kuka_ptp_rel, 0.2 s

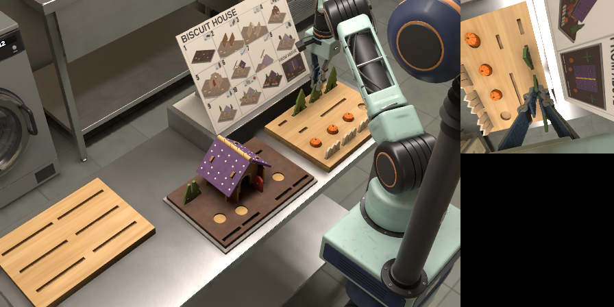R joints 25 61 -23 64 23 59 40, 538 -389 92, 0 -1 -100, 100 1 0, 7. Torso joints 451. Base. Camera -288 825 1196, 50 -51 -70, -71 -71 0

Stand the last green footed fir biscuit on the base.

PTP_REL {A1 -0.08, A2 -0.63, A3 -0.13, A4 0.09, A5 -0.16, A6 0.52, A7 0.06}
GRIP(8.1)
